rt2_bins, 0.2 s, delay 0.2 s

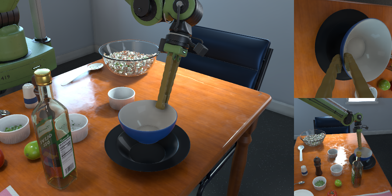R 871 21 128, 6 -44 -90, 15 -88 44, 2. Camera 1268 -532 523, -55 68 -49, 77 63 0

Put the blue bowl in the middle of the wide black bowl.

0 128 128 111 127 129 128 255
